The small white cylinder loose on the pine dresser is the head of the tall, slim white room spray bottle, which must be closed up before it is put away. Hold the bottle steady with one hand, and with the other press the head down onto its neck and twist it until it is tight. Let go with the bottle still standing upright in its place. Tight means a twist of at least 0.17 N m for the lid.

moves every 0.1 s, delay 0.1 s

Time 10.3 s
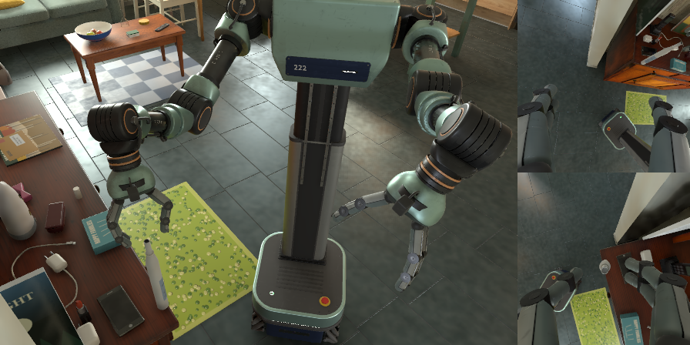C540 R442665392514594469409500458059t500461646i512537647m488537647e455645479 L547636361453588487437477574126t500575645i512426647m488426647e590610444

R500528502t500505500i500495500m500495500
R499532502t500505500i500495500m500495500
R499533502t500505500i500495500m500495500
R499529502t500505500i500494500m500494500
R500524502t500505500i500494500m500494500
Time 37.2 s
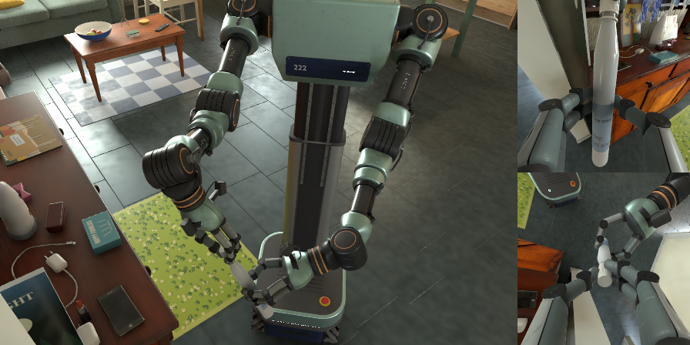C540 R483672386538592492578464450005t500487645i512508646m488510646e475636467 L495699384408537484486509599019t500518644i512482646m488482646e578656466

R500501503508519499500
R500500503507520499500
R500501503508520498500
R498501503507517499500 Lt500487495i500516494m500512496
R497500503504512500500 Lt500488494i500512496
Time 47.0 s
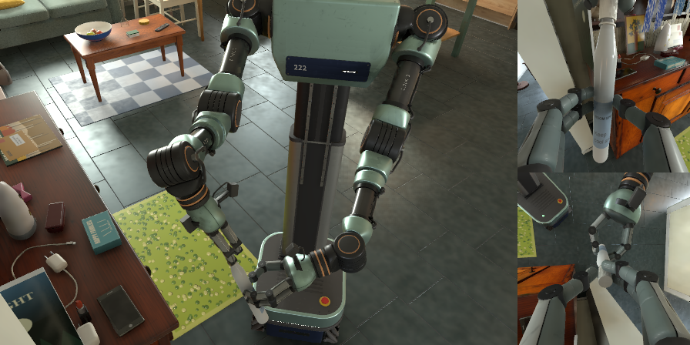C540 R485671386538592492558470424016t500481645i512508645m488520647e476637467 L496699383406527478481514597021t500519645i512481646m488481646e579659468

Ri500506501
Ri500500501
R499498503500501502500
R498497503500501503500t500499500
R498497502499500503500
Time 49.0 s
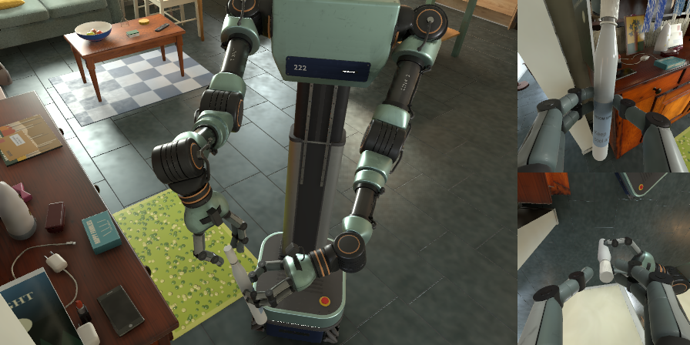C540 R484670385533594491572481566030t500476646i512523647m488523647e477636467 L496699383406527477481515597021t500519645i512481646m488481646e579659468

Rt500505500i500496500m500495500
R499500504t500506500i500495500
Rt500506500i500495500m500494500
R499499504t500506500i500495500m500494500
Rt500506500i500495500m500494500
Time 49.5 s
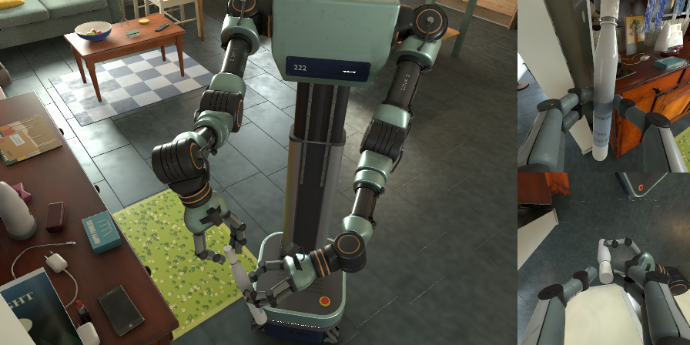C540 R484670385533594491573481566017t500483646i512517647m488516647e477637467 L496699383406527477481515597021t500519645i512481646m488481646e579659468

Rt500506500i500495500m500494500
Rt500501500i500495500m500499500
Ri500495500m500499499
Rt500500499i500495500
Rt500508497i500497498m500494498
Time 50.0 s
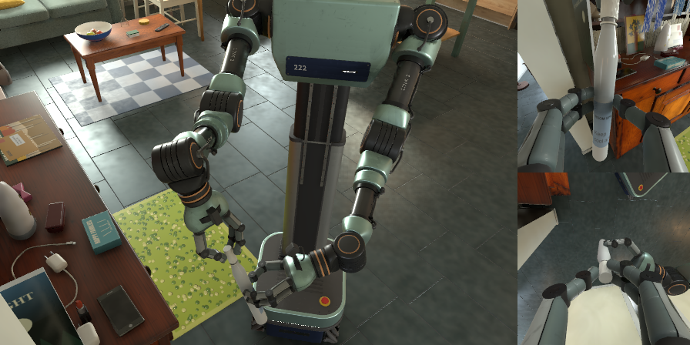C540 R484670385533594491573481566011t500485646i512512647m488514647e477637467 L496699383406527477481515597021t500519645i512481646m488481646e579659468

Rt500519492i500490495m500486495
Rt500523489i500486493m500483493
Rm500483493
Ri500485493m500482493
Ri500484493
Rt500520489m500482492
Rt500521489m500481492
Rt500522488i500483492m500481491
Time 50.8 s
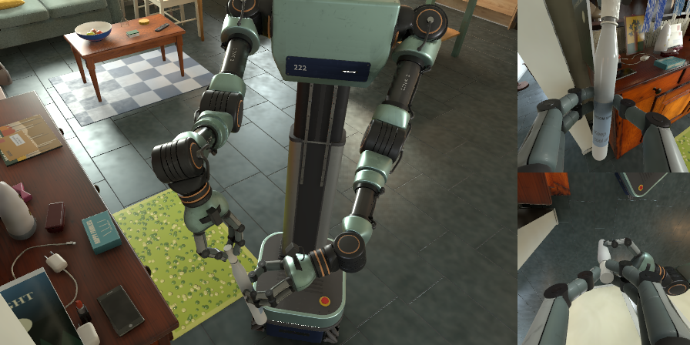C540 R484670385533594491572481566006t500489645i512510646m488513647e477637467 L496699383406527478481515597021t500519645i512481646m488481646e579659468

R499499503501503499500m500480491
R499499503502507499500t500523488
R499499503504513499500t500523487i500482491
R499499503506517498500t500525486i500481491m500478490
R499499503507520498500t500526485i500481491m500477489
R499499503507520498500t500524486i500485492m500478489
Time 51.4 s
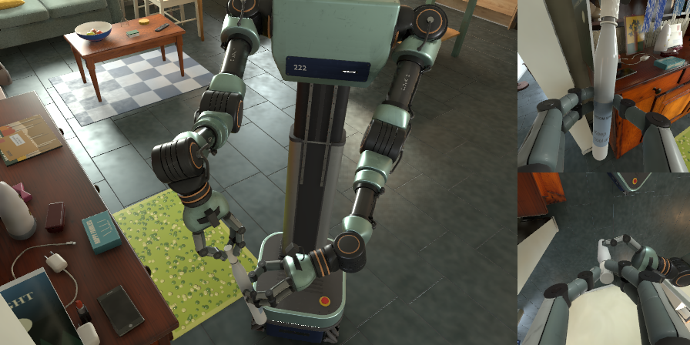C540 R484670386533594491584475548005t500489645i512508645m488513647e477637467 L496699383406527478481515597021t500519645i512481646m488481646e579659468

R499499503507519498500t500525486i500485493m500477489
R499499503506518498500t500526485i500484492m500475488
R499499503504513499500
R499499503503508499500
R499499503502506499500
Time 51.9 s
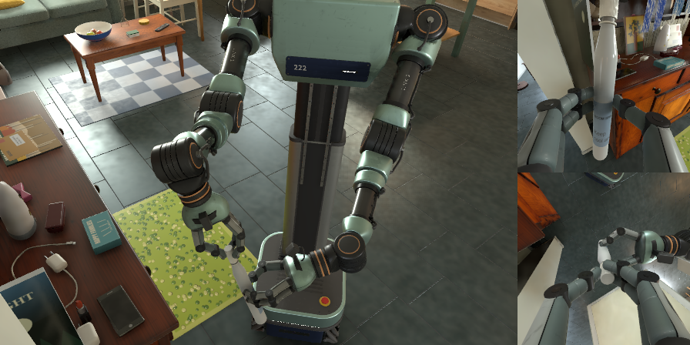C540 R484670386533594491593469519004t500489645i512506645m488514647e477637467 L496699383406527478481514597021t500519645i512481646m488481646e579659468

R499499503502506500500t500525486i500487493m500473487
R499499503502506500500
R500499503502506499500
R499499503502506499500
R499499503502505500500i500490495m500472486
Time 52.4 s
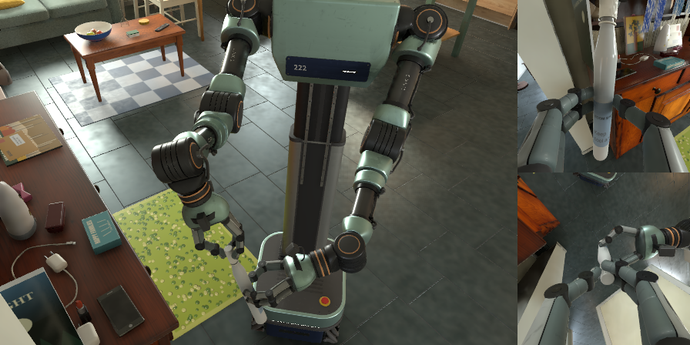C540 R484670386533594491594467507003t500490645i512504644m488515647e477638468 L496699383406527478481514597021t500519645i512481646m488481646e579659468

R499499503502505500500
R500498503502506499500
R499499503502506499500
R499499503502507499500
R499499503504510499500i500492496m500471485
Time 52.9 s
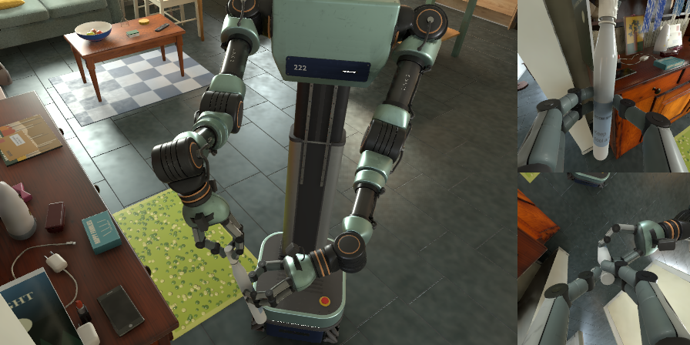C540 R484670386533594491594466497002t500490645i512503644m488515647e477638468 L496699383406527478481514597021t500519645i512481646m488481646e579659468

R499499503505513499500
R499499503504511499500
R499499503502507499500
R499499503502506499500
R499499503500499500500 L500498504500500500500
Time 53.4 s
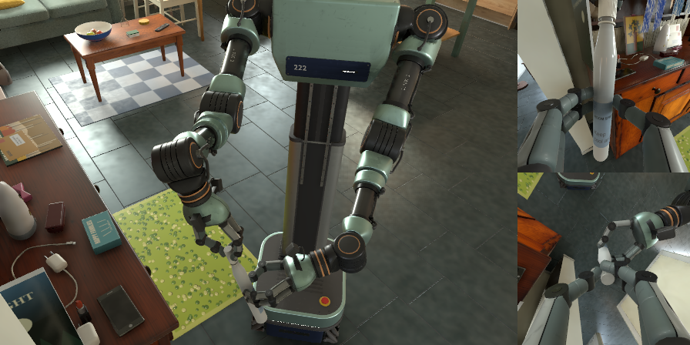C540 R484670386533594491592465480002t500490644i512503644m488515647e477638468 L496699383406527478481514597021t500518645i512481646m488481646e579659468

Ri500494497m500470484
hold
L500498503
hold
Rt500515493i500496499m500481492
Rt500503499i500499500m500496499
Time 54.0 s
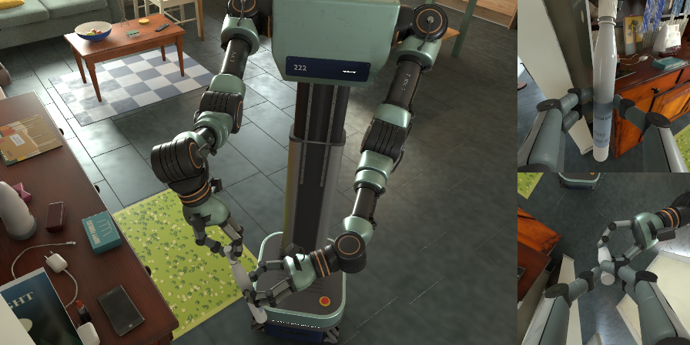C540 R484670386533594491592466482003t500490645i512504644m488516647e477638468 L496699383406527479482514597021t500518645i512481646m488481646e579658467

Rt500499500i500501500m500501500
Rt500498500i500502499m500502500
Rt500497499i500504499m500502499
Rt500494499i500509500m500504499
Rt500485500i500522502m500513499
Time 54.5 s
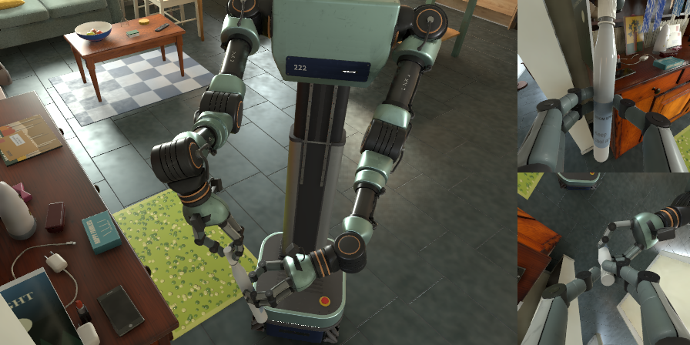C540 R484670386533594491592466482011t500486644i512508644m488520647e477638468 L496699383406527478481514597021t500519645i512481646m488481646e579659468

Rt500479501i500532502m500520499
Rt500483501i500530501m500513500
Ri500513501m500505500
Ri500501501
Ri500496501
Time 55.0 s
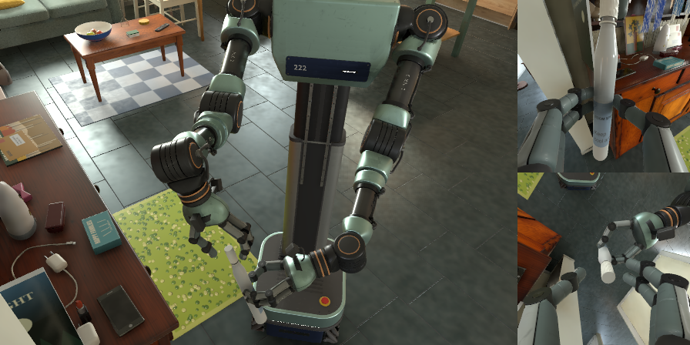C540 R484670386533594491592466482055t500465645i512538646m488536647e477638468 L496699383406527478481514597021t500519645i512481646m488481646e579659468

R500499503499498500500
R500498503498495501500
R500498503496490502500
R500498502493482502500
R501498502490476503500
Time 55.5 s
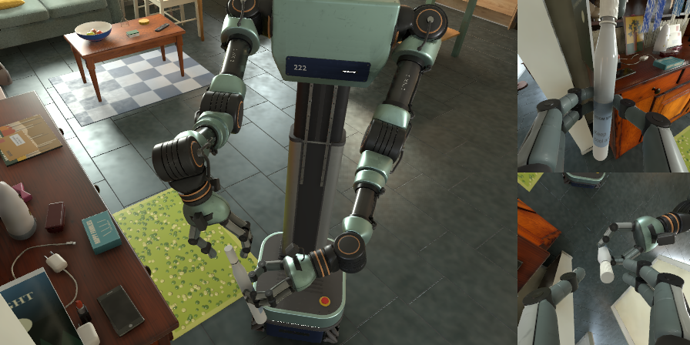C540 R484670386533594491594467499054t500464645i512535647m488535647e477638468 L496699383406527478481514597021t500519645i512481646m488481646e579659468

R500498502488476503500
R500501503487481503500
R500503503486492501500
R500504503484499499500
R500504504484503498500
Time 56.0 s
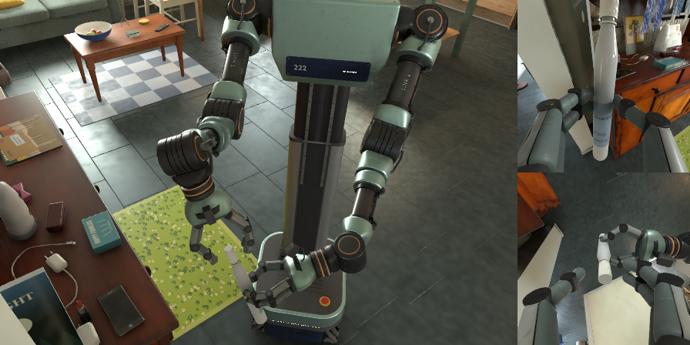C540 R485670386533592479592474530054t500464645i512535647m488535647e478645471 L496699383406527478481514597021t500519645i512481646m488481646e579659468

R500504505486504497500
R500502504490503498500
R500501503494502499500
hold
hold
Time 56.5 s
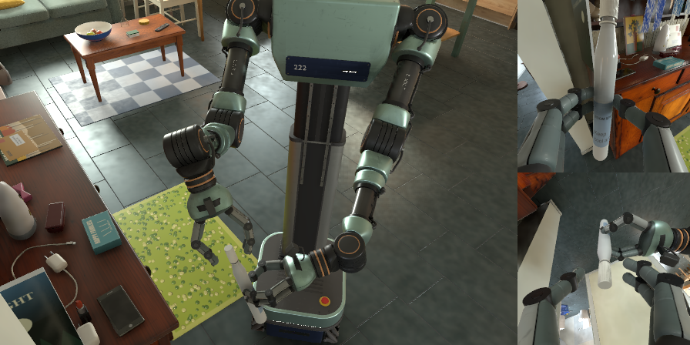C540 R485672386534585460593477530054t500464645i512535647m488535647e477659480 L496699383406527478481514597021t500519645i512481646m488481646e579659468

hold
hold
R500503502t500505500i500495500m500495500
R502509501
R505517500t500505500i500494500m500495500
R507521499t500505500i500494500m500494500
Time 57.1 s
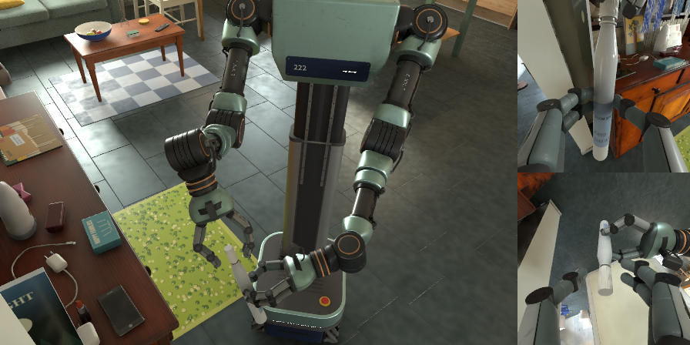C540 R486676386534585460593477530045t500469646i512531647m488531647e478660481 L496699383406527478481514597021t500519645i512481646m488481646e579659468

R507521499t500505500i500494500m500494500
R506518500t500505500i500494500m500494500
R503512501t500505500i500494500m500494500
R501507502t500505500i500494500m500494500
R500503502t500505500i500494500m500494500
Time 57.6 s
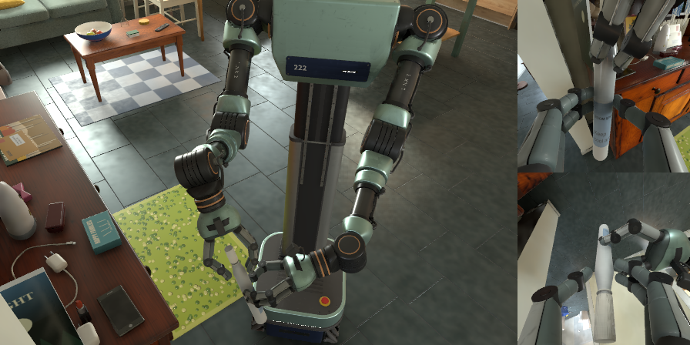C540 R489685385534585460593477530028t500477646i512522647m488522647e481662483 L496699383406527478481514597021t500519645i512481646m488481646e579659468

Rt500505500i500494500m500494500
Rt500505500i500494500m500494500
Rt500500499i500494500m500499500
Rt500506498i500495498m500495498
Rt500518493i500488495m500487495
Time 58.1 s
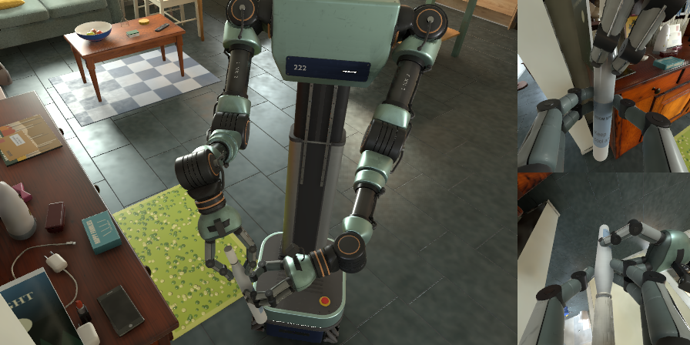C540 R489685385534585460593477530021t500479646i512516647m488518647e481663483 L496699383406527478481514597021t500519645i512481646m488481646e579659468

Rt500527487i500481491m500480491
Rt500528485i500479490m500478490
R499498501t500528486i500478490m500477490
R499498500
Rt500527487
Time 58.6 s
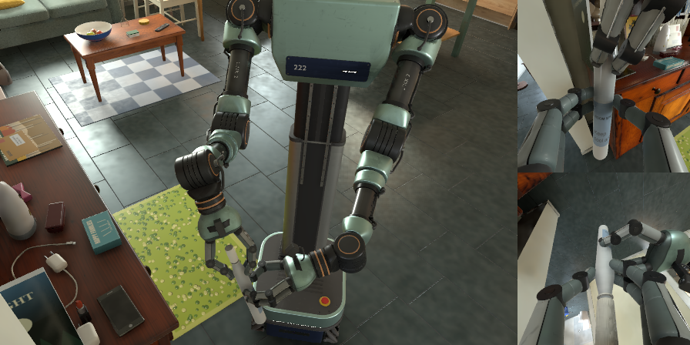C540 R489685385534585460593477530017t500482645i512516647m488517646e481662483 L496699383406527478481514597021t500519645i512481646m488481646e579658468

hold
hold
L501498504t500486495i500511496m500511496
L502498504t500499500i500501500m500501500
L503498504t500501500i500499500m500499500
L504497505t500503500i500498500m500498500
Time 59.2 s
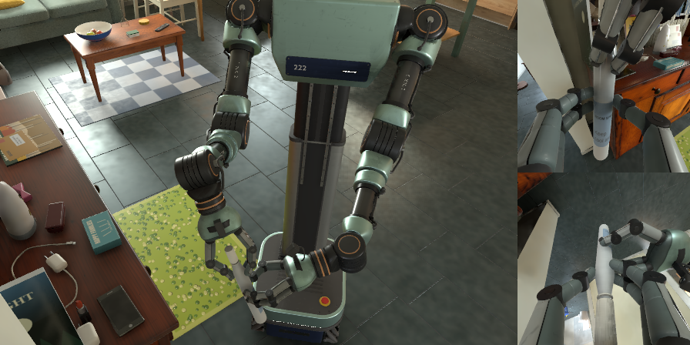C540 R489685385534585460593477530018t500482645i512516647m488517646e481662483 L496699383406527478481514597023t500519646i512480646m488480646e579659468

L508496505t500503500i500497500m500497500
L513494506t500509500i500493500m500492500
R498498502 L520492507t500516500i500484500m500484500
R496498503499500501500 L526491509t500522500i500478500m500478500
R488498504500499503500 L528490509t500519500i500481500m500481500
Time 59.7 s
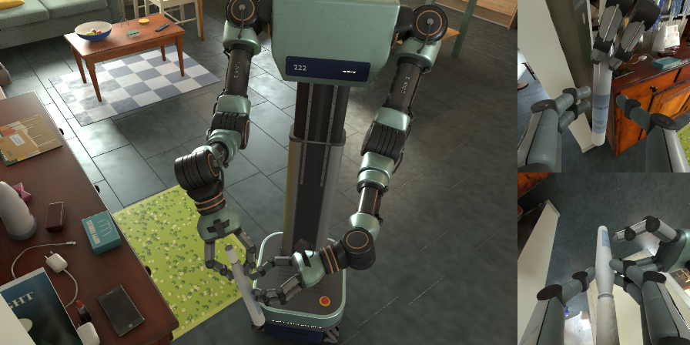C540 R489685385534585460593477530017t500482645i512516647m488517646e481662483 L502697385406527478481514597042t500530646i512471647m488471647e582665473

R478498505501498506500 L526491508
R464496506501497509500 L520493506
R455494507502497511500 L511495505
R449492508502497511500 L504497503
R446491509502496510500
